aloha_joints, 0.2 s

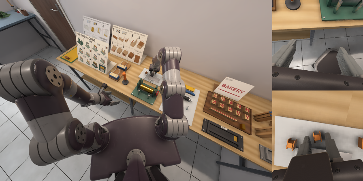R joints 8 61 -5 86 -10 20 21, 606 -276 32, 30 -10 -95, -33 -94 0, 34. L joints 10 -5 42 134 105 35 15, 326 110 131, 36 -50 -79, -80 -60 1, 94. Torso joints 689. Base. Camera 9 -10 741, 50 -7 -86, -15 -99 0
[0.174, -0.091, 0.730, 2.341, 1.824, 0.606, 0.270, 1.00, 0.135, 1.073, -0.088, 1.503, -0.179, 0.345, 0.360, 0.36, 0.689, 0.000, 0.000, 0.000]

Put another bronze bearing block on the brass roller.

[0.174, -0.091, 0.730, 2.341, 1.824, 0.606, 0.270, 1.00, 0.136, 1.083, -0.086, 1.494, -0.181, 0.338, 0.361, 0.36, 0.689, 0.000, 0.000, 0.001]
